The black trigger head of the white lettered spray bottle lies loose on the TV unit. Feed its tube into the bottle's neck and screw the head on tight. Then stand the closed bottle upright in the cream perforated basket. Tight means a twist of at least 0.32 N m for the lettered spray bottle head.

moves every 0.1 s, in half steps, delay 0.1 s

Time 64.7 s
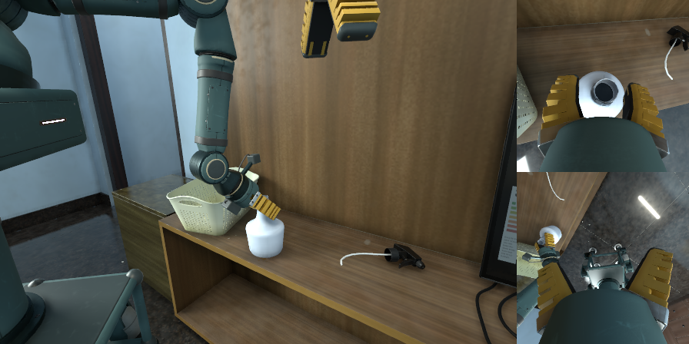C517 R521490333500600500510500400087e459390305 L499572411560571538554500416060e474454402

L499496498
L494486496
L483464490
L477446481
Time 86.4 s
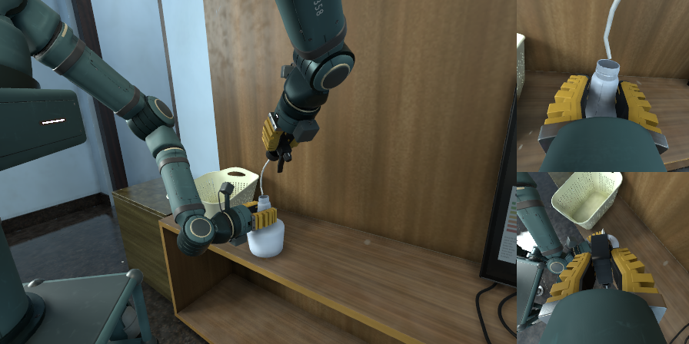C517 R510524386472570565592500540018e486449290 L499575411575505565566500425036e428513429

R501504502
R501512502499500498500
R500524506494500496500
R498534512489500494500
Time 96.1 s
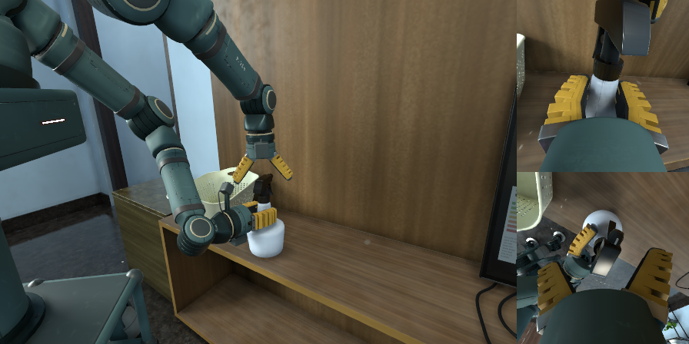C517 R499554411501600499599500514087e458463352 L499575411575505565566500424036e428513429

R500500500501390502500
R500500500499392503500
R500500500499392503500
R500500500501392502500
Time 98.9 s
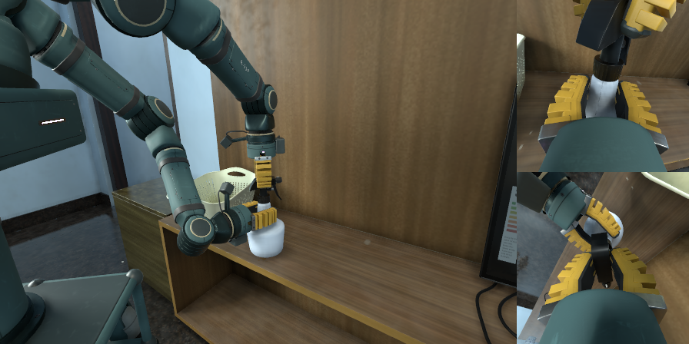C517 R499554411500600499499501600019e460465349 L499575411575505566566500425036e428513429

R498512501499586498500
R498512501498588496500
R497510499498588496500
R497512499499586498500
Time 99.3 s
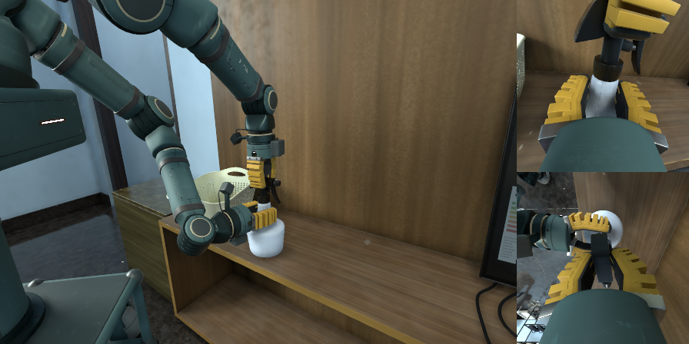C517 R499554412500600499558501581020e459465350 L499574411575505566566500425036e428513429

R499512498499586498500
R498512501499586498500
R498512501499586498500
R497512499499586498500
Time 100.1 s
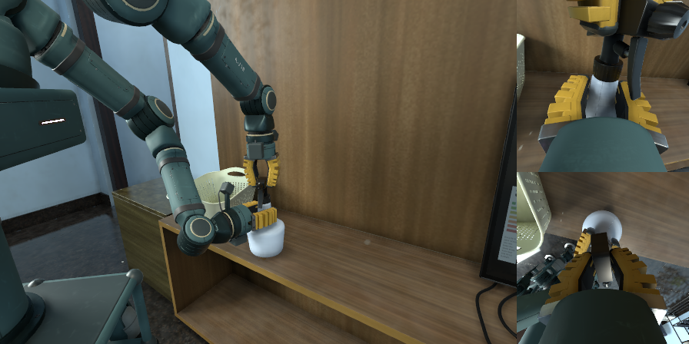C517 R499554411501600499597499475019e456463353 L499574411575505565566500424036e428513429

R500514500499588498500
R497512499499588498500
R497512499501586497500
R499512498501586497500
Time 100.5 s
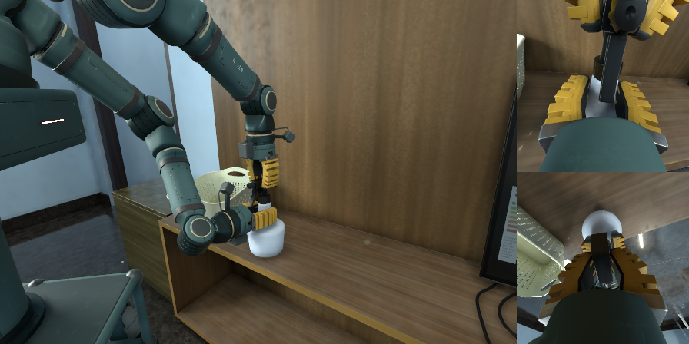C517 R499554412501600498557498418020e455464354 L499574411575505565566500424036e428513429

R500512500501588497500
R500514500501586497500
R500512500501586497500
R500512500499588498500
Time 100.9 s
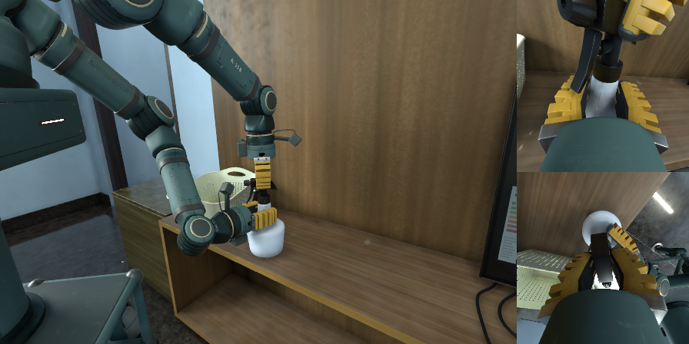C517 R499554411500600498497498400020e454463355 L499575411575505565566500424036e428513429

R500512500499588498500
R500512500498584496500
R499514498498568496500
R499514498499554498500
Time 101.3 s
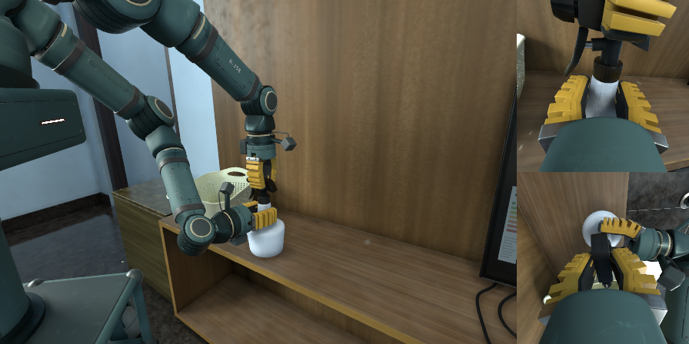C517 R499554412500600499445499417019e452464356 L499575411575505565566500425036e428513429

R499512498499548498500
R499512498499546498500
R499512498499546498500
R499514498500544500500
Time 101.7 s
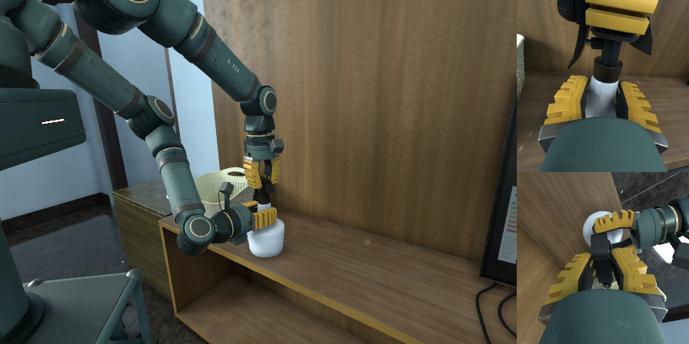C517 R499554412500600499417500444020e451463357 L499575411576505565565500424036e428513430

R499514498500530500500
hold
hold
R500502500500500500519
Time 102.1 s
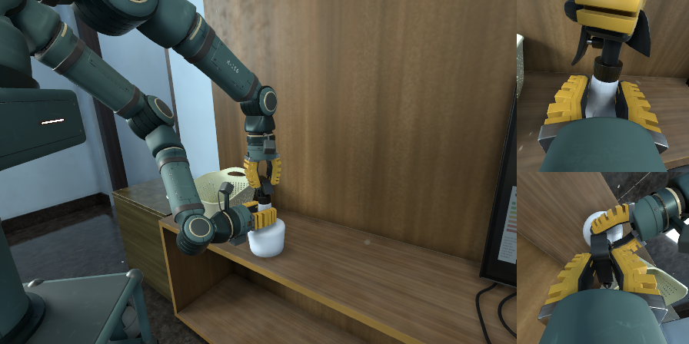C517 R500555412501600499407500464020e451464357 L499574411576505565565500424036e428513430

hold
hold
R500504500
hold
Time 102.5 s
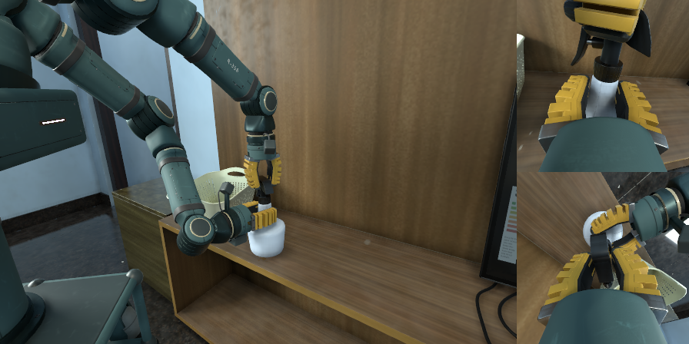C517 R500555412501600499407500464035e451463357 L499574411576505565565500424036e428513429

hold
hold
R497502499500502500500
R497506499501504502500
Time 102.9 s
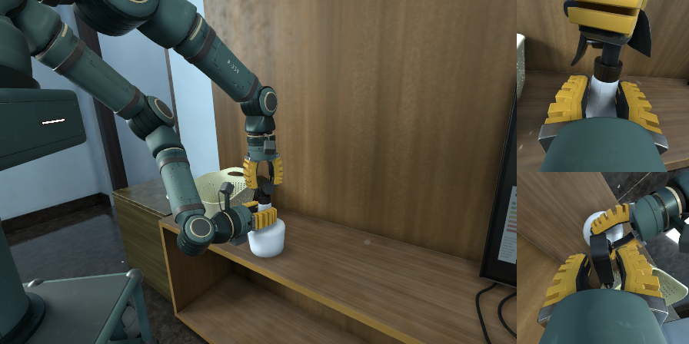C517 R500555412501600499407500464037e451464357 L499574411575505566566500425036e428513429

R497502499506504504500
R499494498513502505500
R500490500523500508500
R501496502529500512500
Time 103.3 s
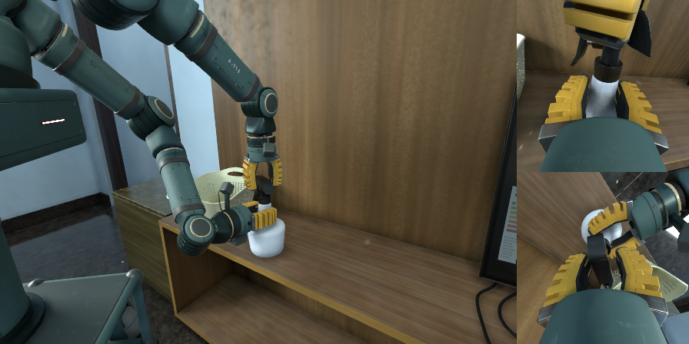C517 R499555411499600502406500466037e453461356 L499574411575505565566500425036e428513429

R500500500531500513500
R500500500531500513500
R500498500531500511500
R501500502531500511500
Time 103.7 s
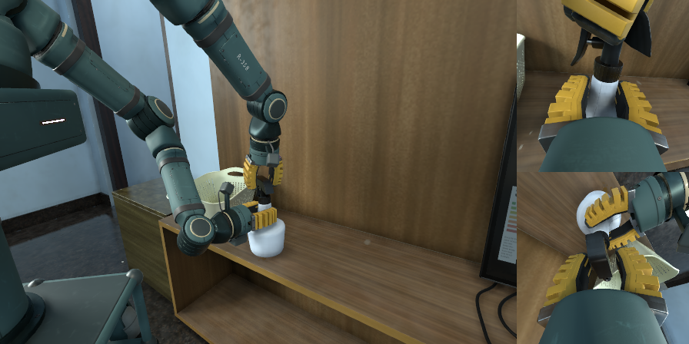C517 R499554412491597523406499466037e461454349 L499574411575505565566500424036e428513429

R501498502526500511500
R500500500521500509462
R500500500513500505500
R500502500508500503500
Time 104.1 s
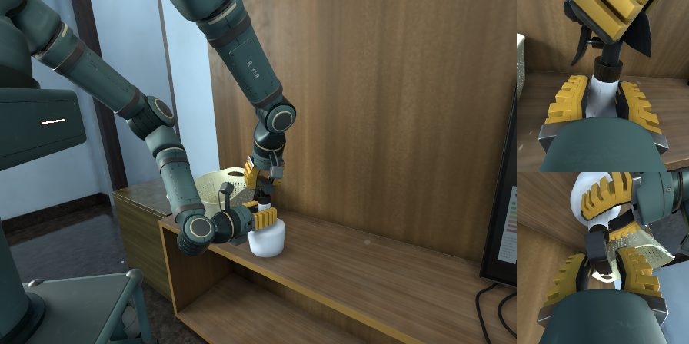C517 R499554412483588544406499466037e469455340 L499574411575505565566500424036e428513429

hold
hold
hold
hold
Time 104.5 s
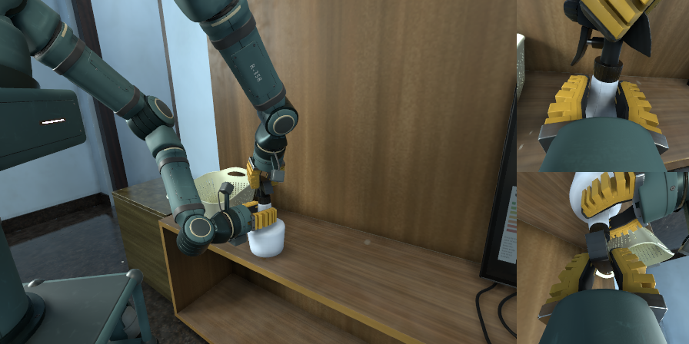C517 R499554412482586547406499466020e470456338 L499574411576505565565500424036e428513429

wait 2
L500502500500500500540
L500502500500500500540
L500502500500500500540
L501502502500498500540
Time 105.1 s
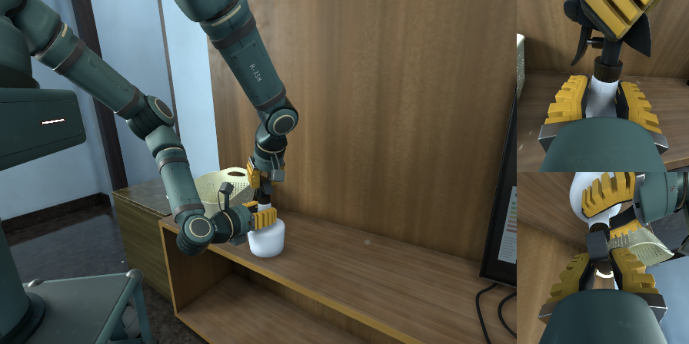C517 R499554412482586547406499466019e470456338 L499574411576505565565500424036e428513430

L501502502500498500540
L502500499500500500529
hold
hold
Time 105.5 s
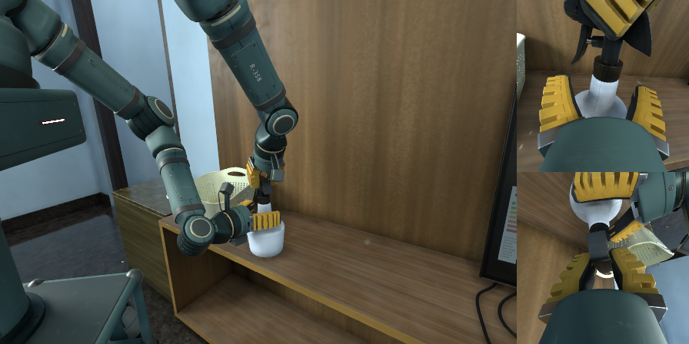C517 R499554412482586547406499466019e470456338 L499575411575505565566500424073e428513429

L497500499
L494500496
R498502501 L483498485
R498498501 L466496471
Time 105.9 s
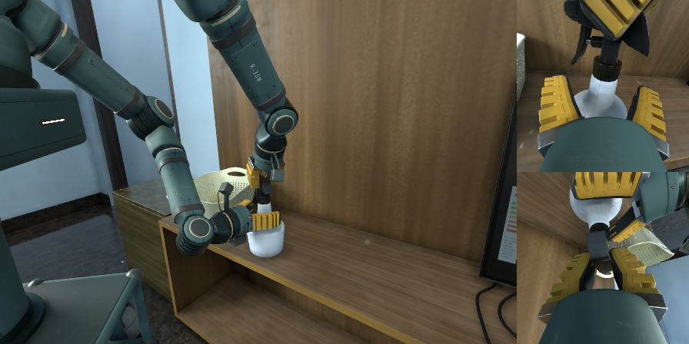C517 R499554412482586547406499466019e470456338 L499575411576505565565500424076e428513429

R498482501 L455490465500504500500
R500458500 L451478466500508500500
R502432499 L457468475500510500500
R502414499 L463462485500514500500
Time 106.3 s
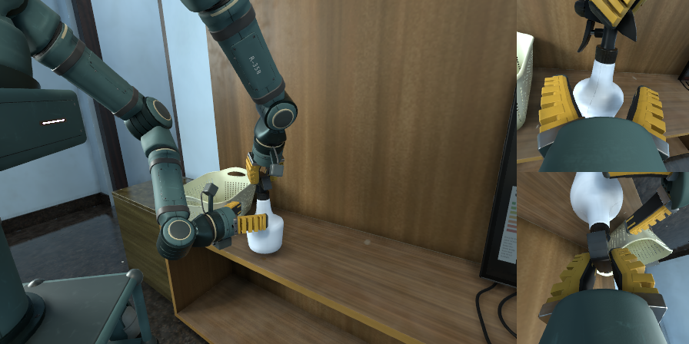C517 R499549412482586547406499466018e470451338 L489572403578506563563500422076e426513431

R498402505 L468454492502518499500
R492406512 L474452496502518499500e493462540
R485410526 L479448502500520500500e480460545
R475426543498502501500 L485444511500522500500e470454552
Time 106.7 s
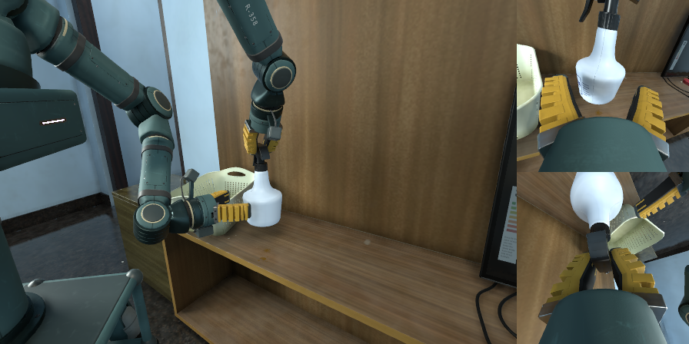C517 R499529413482586547406499466018e469434336 L482562401585506553553500415076e425506439

R465438560 L491444515499522498500e477446549
R452456568500504500500 L495456513499518498500e489450537
R442472568502504499500 L498472510502512499500
R432488565500504500500 L500486504502506499500
